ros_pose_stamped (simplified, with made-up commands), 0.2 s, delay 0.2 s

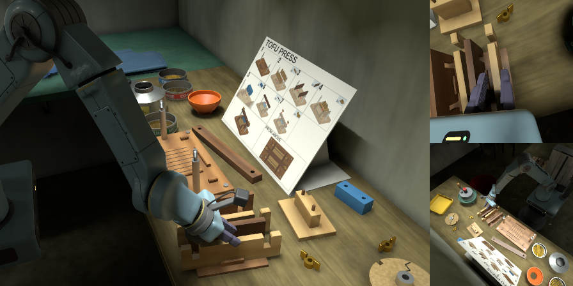R 559 -340 82, 67 -13 -73, -19 -98 0, 24. Camera 310 -851 669, 32 78 -54, 92 -38 0
pose: {position: {x: 0.5588, y: -0.3403, z: 0.0824}, orientation: {x: 0.925, y: -0.089, z: 0.367, w: 0.034}}
gripper: {position: 0.0238}

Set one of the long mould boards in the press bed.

pose: {position: {x: 0.5610, y: -0.3370, z: 0.0590}, orientation: {x: 0.925, y: -0.089, z: 0.368, w: 0.034}}
